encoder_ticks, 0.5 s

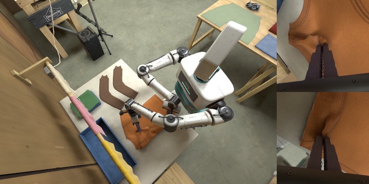R joints 86 2 -96 117 -96 86 70, 250 49 19, 0 0 -100, 71 -70 0, 6. L joints 90 -9 -111 49 86 -105 47, 523 88 31, -2 58 -82, -17 -81 -57, 4. Torso joints 279. Base. Camera 566 283 1152, -12 -40 -91, -93 37 -4
3030,2067,951,3374,952,3025,2841,6,3074,1941,790,2610,3023,853,2588,4,279,0,0,2048

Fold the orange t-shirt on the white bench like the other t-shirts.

3029,2057,952,3371,952,3026,2849,1,3074,1940,789,2610,3023,852,2588,1,279,0,0,2048
